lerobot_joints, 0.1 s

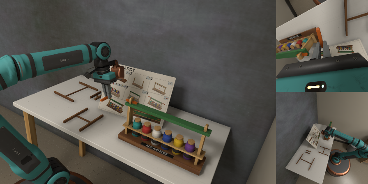R joints 11 -31 120 -12 86 -6, 346 -104 214, 6 -23 -97, 9 97 -23, 9. Camera -428 -718 735, 78 45 -44, 54 -84 10
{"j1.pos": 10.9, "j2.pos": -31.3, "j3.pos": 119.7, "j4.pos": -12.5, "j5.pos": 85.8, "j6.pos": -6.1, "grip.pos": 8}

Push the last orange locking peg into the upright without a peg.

{"j1.pos": 22.6, "j2.pos": -30.3, "j3.pos": 118.0, "j4.pos": -10.6, "j5.pos": 85.2, "j6.pos": -12.8, "grip.pos": 0}
